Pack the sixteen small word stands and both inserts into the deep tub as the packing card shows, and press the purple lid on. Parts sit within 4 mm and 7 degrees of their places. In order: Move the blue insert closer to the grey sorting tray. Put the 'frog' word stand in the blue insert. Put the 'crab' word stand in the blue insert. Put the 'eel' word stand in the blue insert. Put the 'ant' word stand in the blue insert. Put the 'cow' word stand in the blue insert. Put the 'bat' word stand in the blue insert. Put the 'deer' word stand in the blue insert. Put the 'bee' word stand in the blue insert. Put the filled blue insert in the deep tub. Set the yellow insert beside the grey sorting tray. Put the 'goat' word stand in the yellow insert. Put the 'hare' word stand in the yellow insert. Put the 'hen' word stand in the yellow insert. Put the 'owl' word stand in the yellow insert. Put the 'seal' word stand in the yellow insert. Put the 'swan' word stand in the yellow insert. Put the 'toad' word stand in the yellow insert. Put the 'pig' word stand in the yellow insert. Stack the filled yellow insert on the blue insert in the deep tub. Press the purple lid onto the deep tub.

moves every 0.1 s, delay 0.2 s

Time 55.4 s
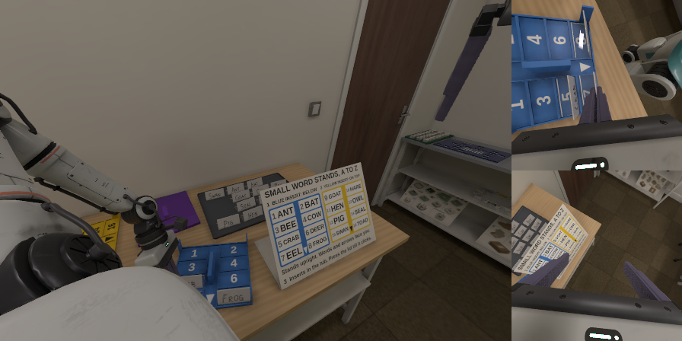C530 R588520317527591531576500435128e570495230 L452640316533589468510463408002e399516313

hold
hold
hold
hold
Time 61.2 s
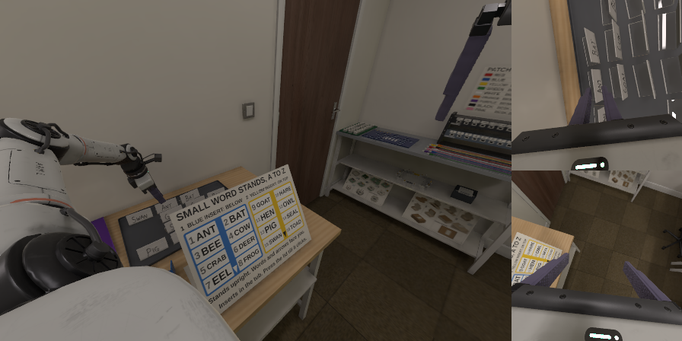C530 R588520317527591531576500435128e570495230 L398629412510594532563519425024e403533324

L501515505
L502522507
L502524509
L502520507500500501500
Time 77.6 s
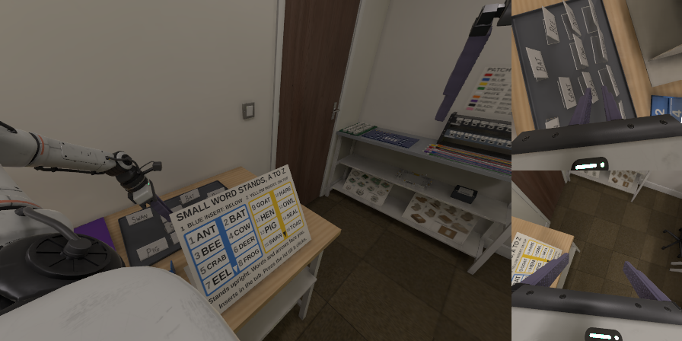C530 R588520317527591531576500435128e570495230 L420628389531593521556500417024e395525312

L497502557511494501500
L497502556511494501500
L496502553510494501500
L497501541508495501500
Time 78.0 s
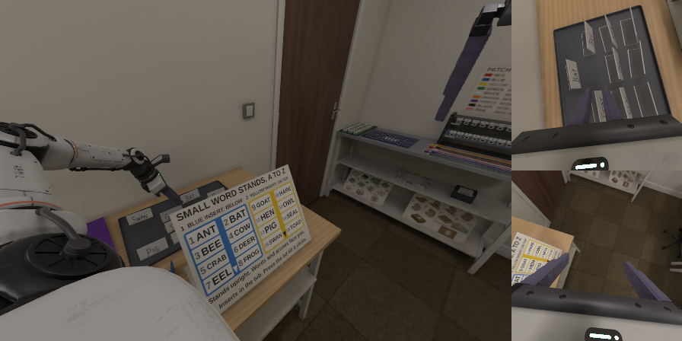C530 R588520317527591531576500435128e570495230 L418629414528589537563513424024e400535322

L498500527506497500500
L498500514
L499500504
L500500500501499501500
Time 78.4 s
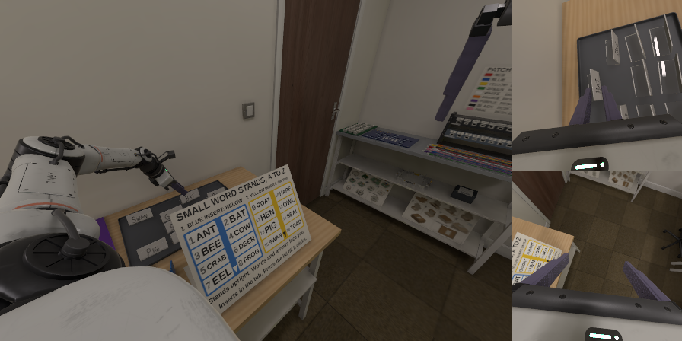C530 R588520317527591531576500435128e570495230 L417629427526585546567518428024e405541327

hold
hold
L501507504
L503515508
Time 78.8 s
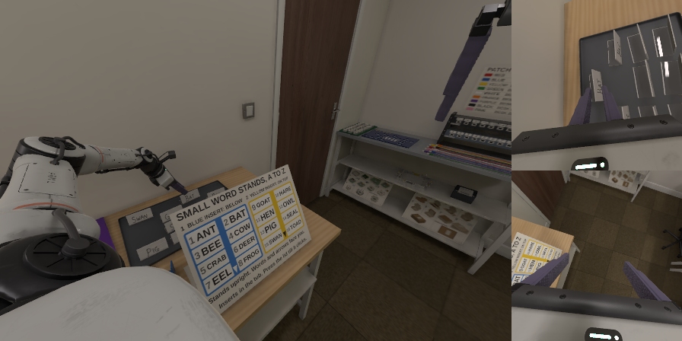C530 R588520317527591531576500435128e570495230 L417629427525585547567520429024e405542327

L506522512
L506524513
L505520511500500500500
L503513507
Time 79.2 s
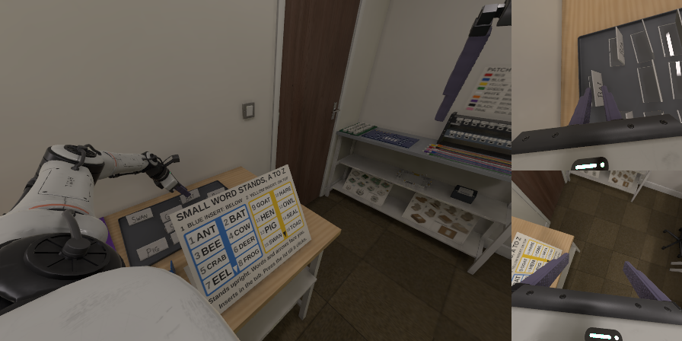C530 R588520317527591531576500435128e570495230 L419636431525585546567519429024e409547331

L502506504
hold
hold
L500500500500500500476
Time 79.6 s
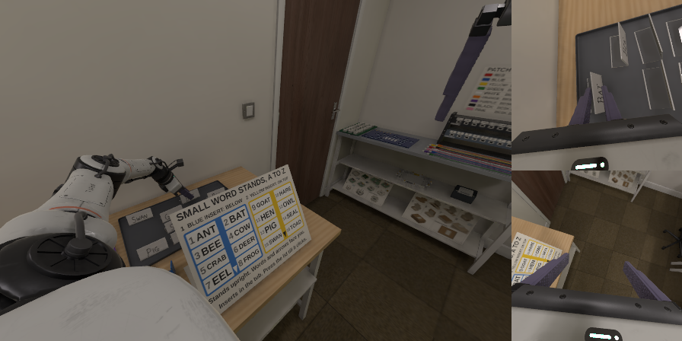C530 R588520317527591531576500435128e570495230 L420641434525585546567519428024e416554334

hold
L500500500
hold
hold
hold
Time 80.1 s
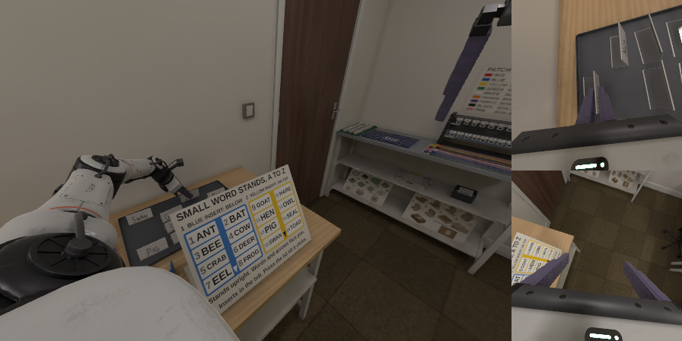C530 R588520317527591531576500435128e570495230 L420641434525585546567519428003e416554335

hold
hold
L500488500
L500475500
L499465497
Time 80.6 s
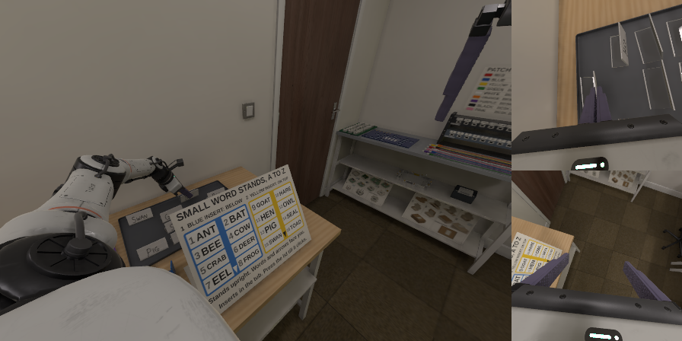C530 R588520317527591531576500435128e570495230 L420641434525585546567519428002e416554334

L500463491499501499500
L501470475496502498500
L503482458493504497500e471477475
L503492448492506496500
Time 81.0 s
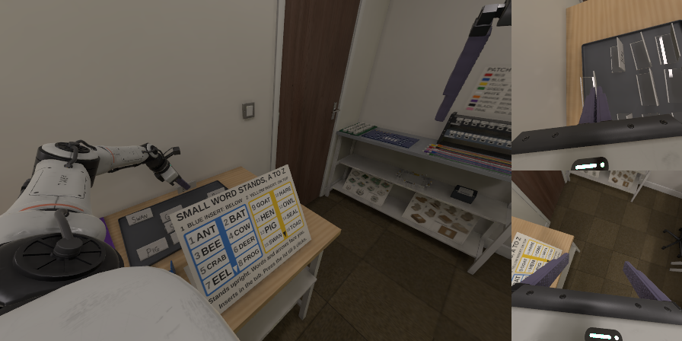C530 R588520317527591531576500435128e570495230 L420626431526585545567518428002e409546330

L504499443491507495500
L504502442490507495500
L503503442490507495500
L503503442491507495500
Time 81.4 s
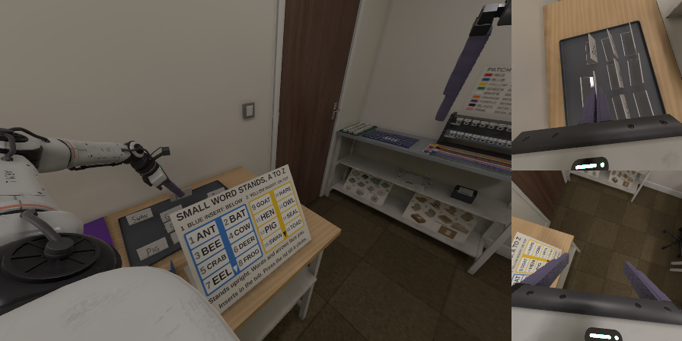C530 R588520317527591531576500435128e570495230 L422622408533588533561506421002e397535318

L504502443491507495500
L504502443491506495500
L503502442491506495500
L503501442492507494500
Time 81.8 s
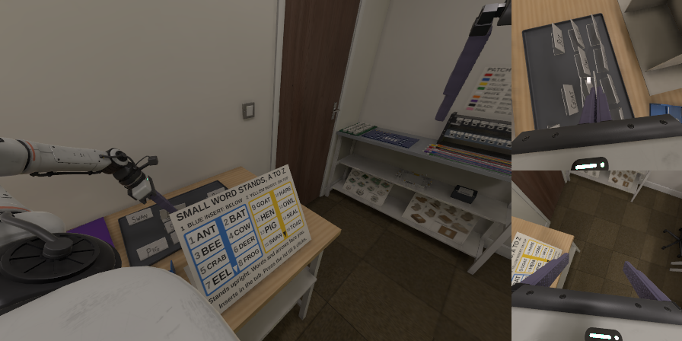C530 R588520317527591531576500435128e570495230 L423623383542589518553492416002e390528306

L503501443492507494500e491496475
L503501443491507494500e492498475
L503502443491507494500
L503501444492506494500
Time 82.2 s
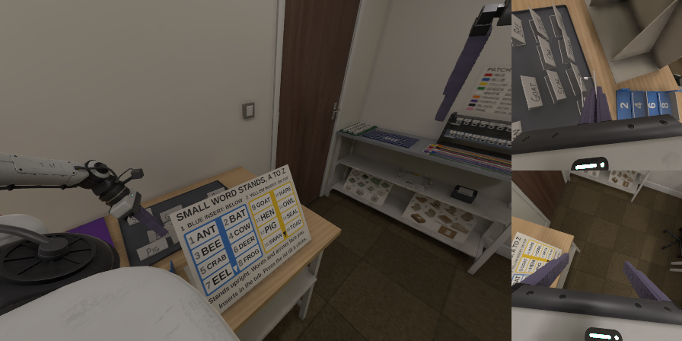C530 R588520317527591531576500435128e570495230 L425624354551586501543476413002e385524291

L503500448493505494500
L503500461494504495500
L501500476496503497500
L500500488
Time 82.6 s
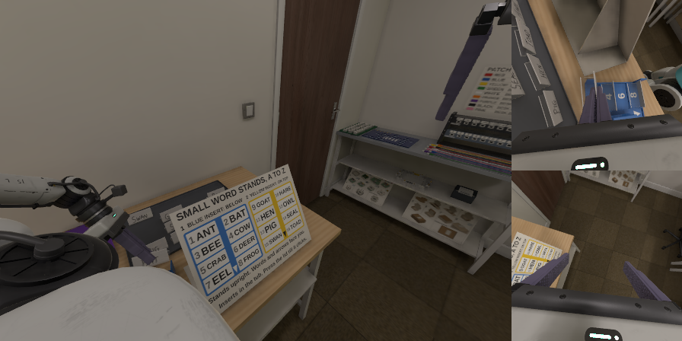C530 R588520317527591531576500435128e570495230 L426624334557582490534465413002e384522283

hold
hold
hold
L500507500500501500500
L499514500
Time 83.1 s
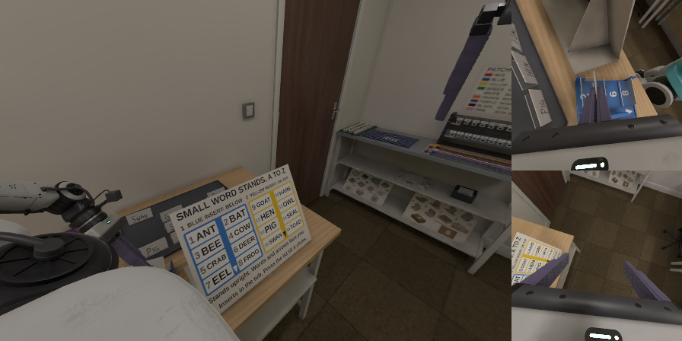C530 R588520317527591531576500435128e570495230 L426624329558580487532463413002e383522280

L500520501
L502525501
L502526501
L502524501
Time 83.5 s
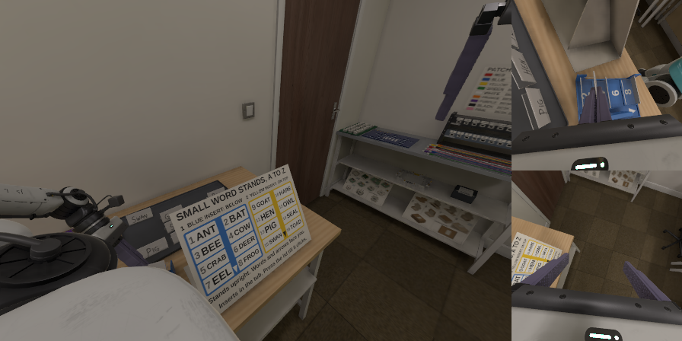C530 R588520317527591531576500435128e570495230 L426629329558580486531462413002e383525283

L501518501
L500512500500500501522
hold
hold
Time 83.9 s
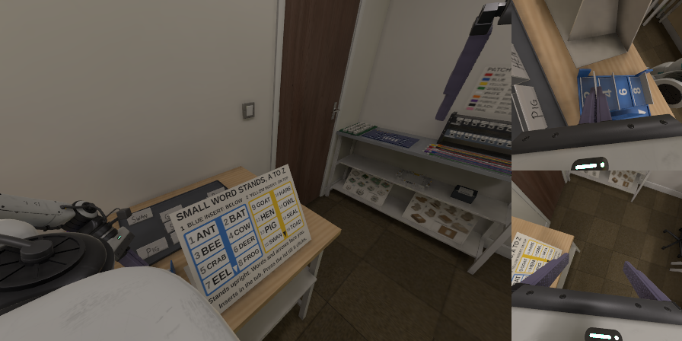C530 R588520317527591531576500435128e570495230 L427640330558580486531462413002e383531288

L500501500
hold
L500500500
hold
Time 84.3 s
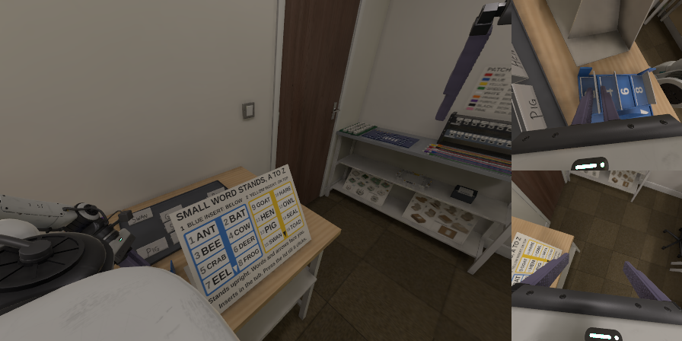C530 R588520317527591531576500435128e570495230 L427641330558580486531463413024e383531289

hold
L493490502
L485479504
L480471506
L481469509
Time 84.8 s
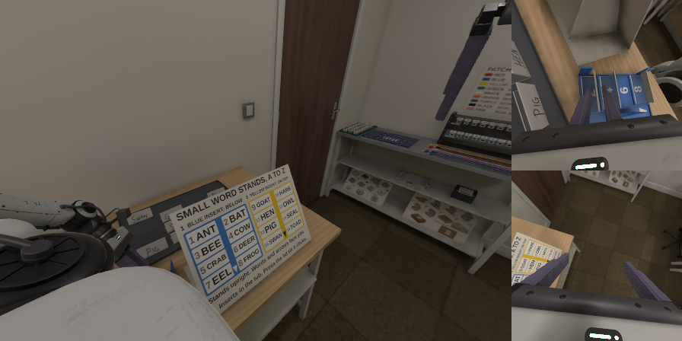C530 R588520317527591531576500435128e570495230 L424637330558581486531463413024e383529287

L491476522501498500500
L503485536502496501500
L514493544502494502500
L520499548502493502500
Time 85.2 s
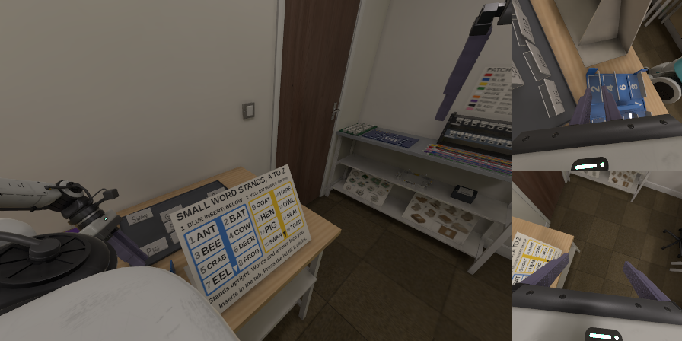C530 R588520317527591531576500435128e570495230 L419627338557581489534464413024e383526286

L523502549503493502500e507510527
L523502549503493502500e508511526
L523502548503493502500
L523503548503493502500
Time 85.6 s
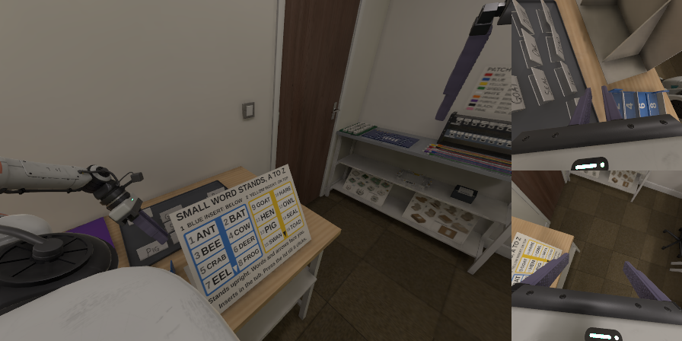C530 R588520317527591531576500435128e570495230 L428626359556583496543468416024e386528297

L523503548504493502500
L522502548504493502500
L522502548504493502500
L523502548504493502500
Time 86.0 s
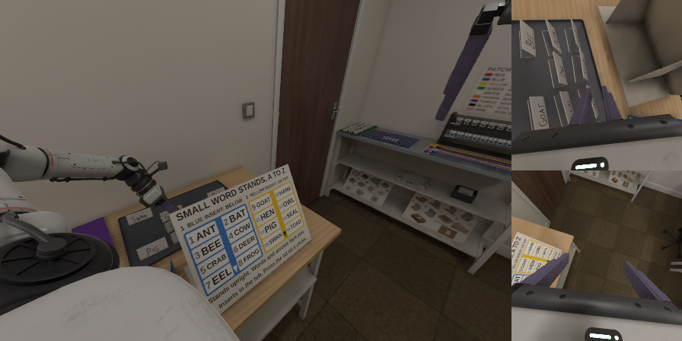C530 R588520317527591531576500435128e570495230 L438627380553585505552472419024e392533310

L523502548503493501500
L522502549503493501500
L522503548504493501500
L521502544504493501500
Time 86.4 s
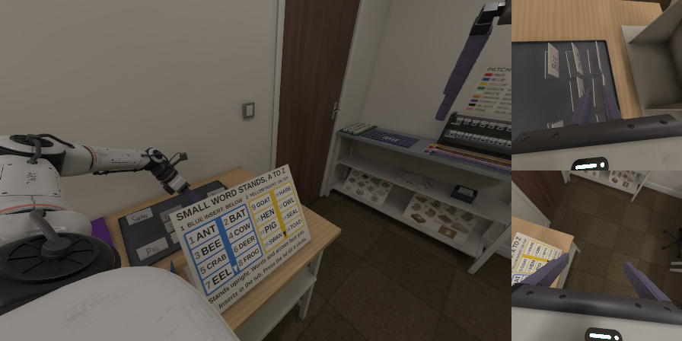C530 R588520317527591531576500435128e570495230 L449628404550585515562477425024e404542326

L516501534503494501500
L510501523
L504500512502498500500
hold
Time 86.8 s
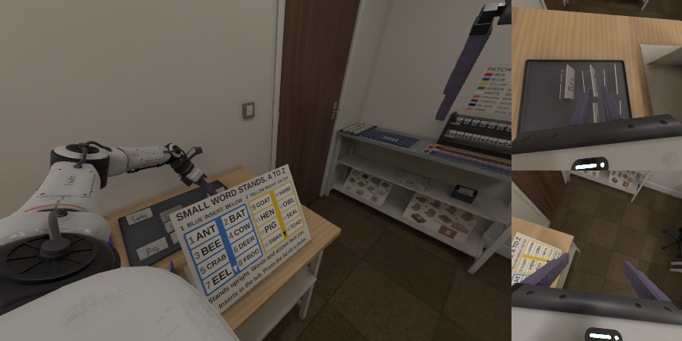C530 R588520317527591531576500435128e570495230 L456629420548585522568480429024e414549334

hold
L500500500
L501501500
L504507502
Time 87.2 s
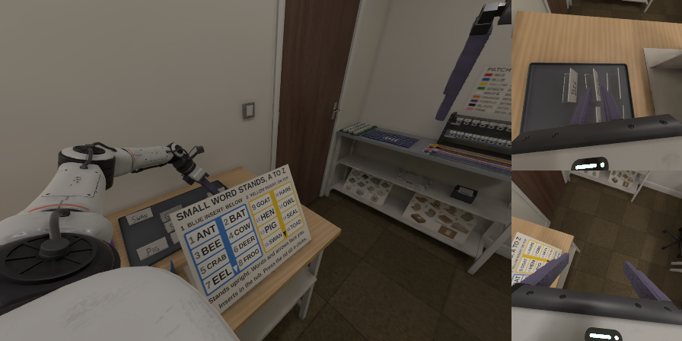C530 R588520317527591531576500435128e570495230 L457629421548585523568481430024e414549334

L508514504500501501500
L511521506
L513525506
L511521505
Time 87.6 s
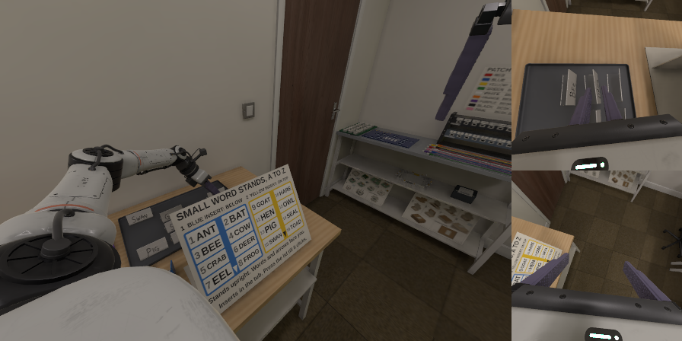C530 R588520317527591531576500435128e570495230 L459633422548585523568481429024e417550335

L507513504
L503506502
hold
hold
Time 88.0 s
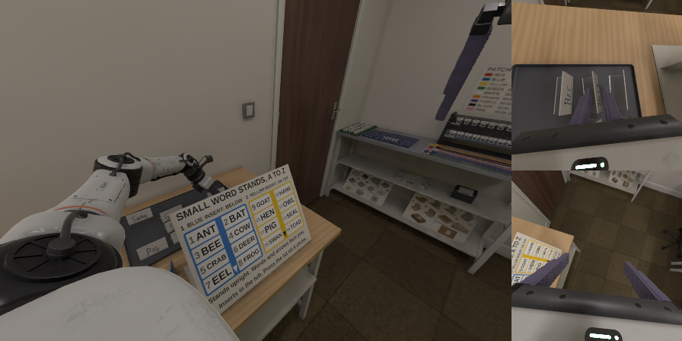C530 R588520317527591531576500435128e570495230 L463641424547585523568481429024e424556338

L500500500500500500476
hold
hold
hold
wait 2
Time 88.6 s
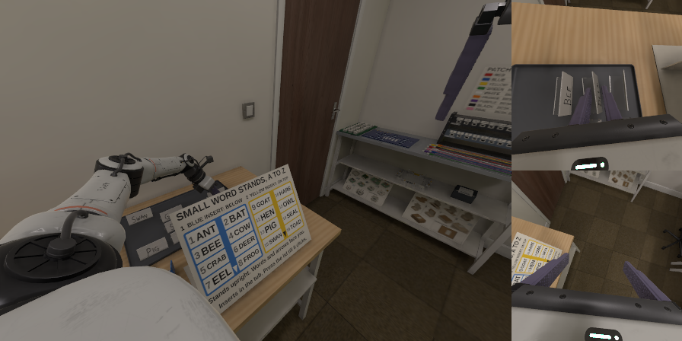C530 R588520317527591531576500435128e570495230 L463641424547585523568481429016e424556339

hold
hold
L500488500
L499475500
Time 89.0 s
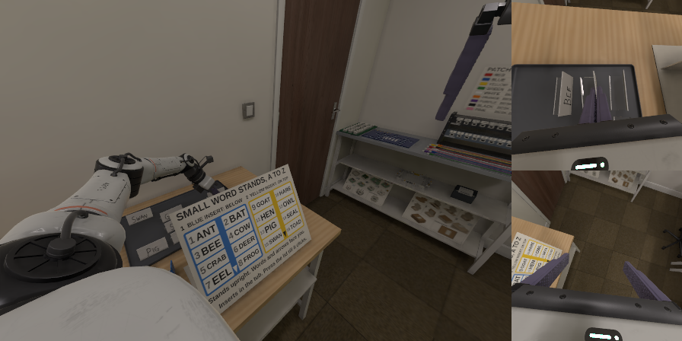C530 R588520317527591531576500435128e570495230 L463641424547585523568481429002e424556339

L497465498
L495463494
L484470484499502500500
L472481472498504499500
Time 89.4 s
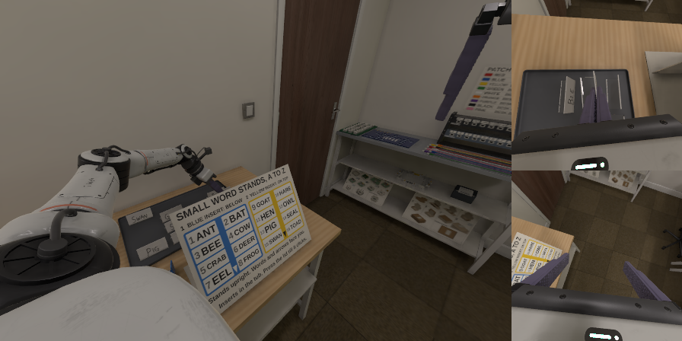C530 R588520317527591531576500435128e570495230 L462629423547585523568482429002e420552337

L465490465498505499500
L463497462497505499500
L463500462497505499500e474487476
L462501462497505499500e476491474
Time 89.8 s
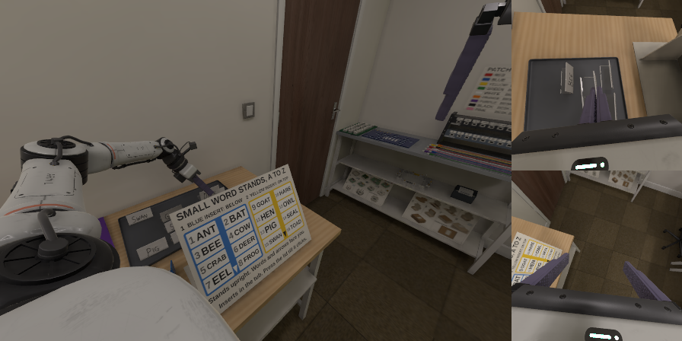C530 R588520317527591531576500435128e570495230 L450622411548585519564480426002e407543328

L464502460497505499500
L466502458497505499500
L470502455497505499500
L474501453497505499500
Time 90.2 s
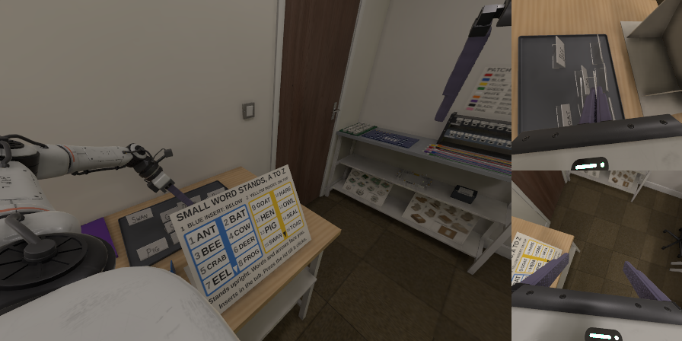C530 R588520317527591531576500435128e570495230 L432623391551585512558476422002e394537313

L479501451497506499500
L484501448497506499500
L491501447497506498500
L497501446497505498500e489492465
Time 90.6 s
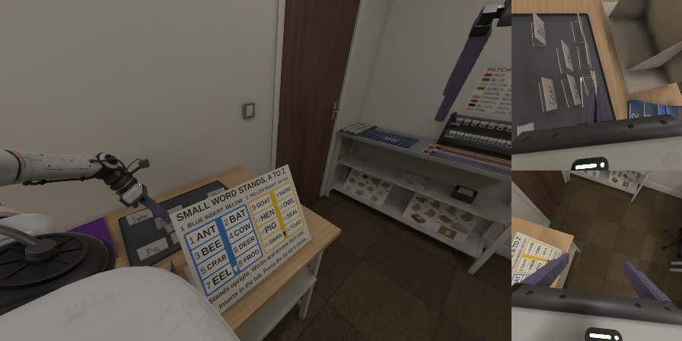C530 R588520317527591531576500435128e570495230 L423623372553585506552473419002e388532303

L503501446497505498500
L507501447497505498500
L511501448498505498500
L515501448498505498500
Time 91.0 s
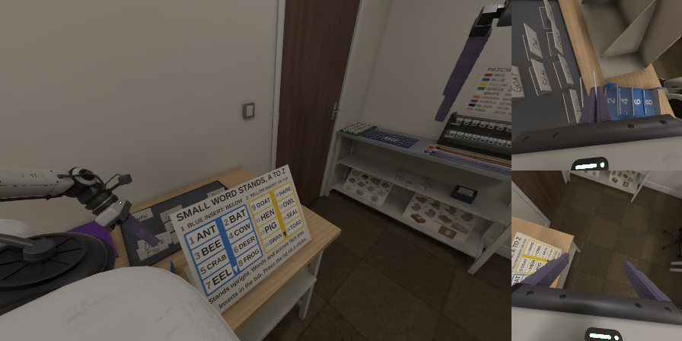C530 R588520317527591531576500435128e570495230 L423624348555583499545469416002e383528287

L516500448497505499500
L517500449497505498500e505479481
L516501450498505498500e509473490
L515501454498504498500e511471498
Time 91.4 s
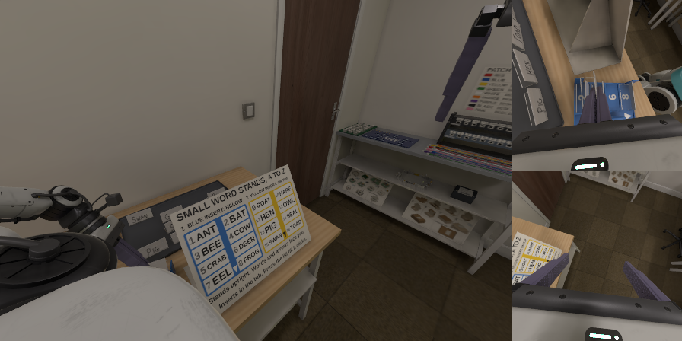C530 R588520317527591531576500435128e570495230 L431624322557582492537465414002e384519272

L511500465498503498500e510477503
L507500478499502499500e508485506
L503500489
hold
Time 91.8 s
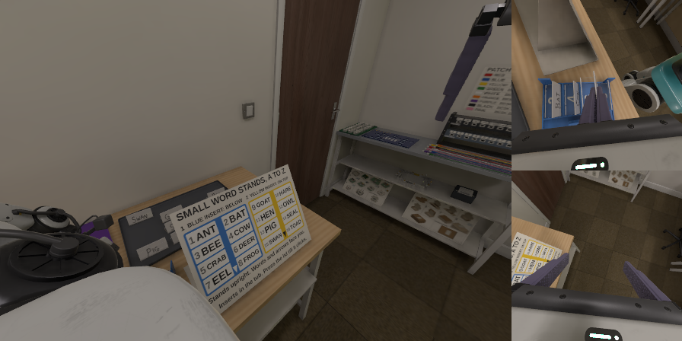C530 R588520317527591531576500435128e570495230 L435624307558581488533463413002e387510271

hold
hold
L501506500499501500500
L500513499e498506515
L500520500500501500500e498508520
